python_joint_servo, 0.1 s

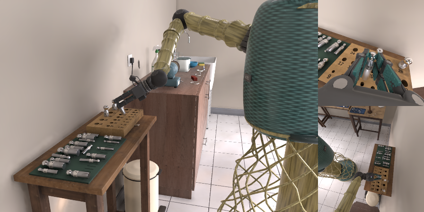R joints 116 58 33 131 8 61 122, 711 -318 124, 85 -8 -52, -16 -98 -11, 22. Torso joints 693. Camera 631 941 510, -9 -95 -31, -100 9 0
arm.servo_j([2.031, 1.018, 0.581, 2.281, 0.139, 1.069, 2.124])
arm.gripper.move(0.022)
torso.move(0.693)

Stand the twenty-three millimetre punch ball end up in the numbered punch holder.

arm.servo_j([1.981, 1.071, 0.557, 2.294, -0.069, 1.203, 2.162])
arm.gripper.move(0.000)
torso.move(0.694)
